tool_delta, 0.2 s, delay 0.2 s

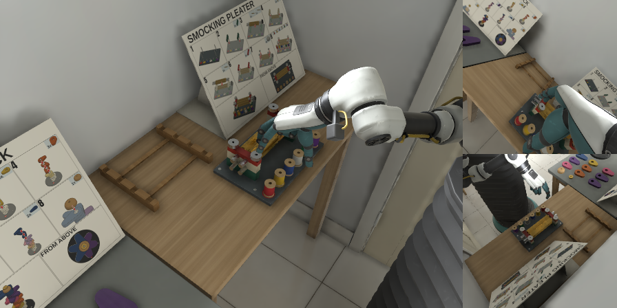R 138 628 624, -4 100 0, -92 -4 38, 94, tips 15 -8 124, 24 102 125, 6 102 126, -10 40 66, -21 39 59. Base. Camera 789, 2 71 70, 100 -3 0

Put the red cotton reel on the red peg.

R501496478504498500502t500496499i500504499m500504500r500500500l500500500 B500500500
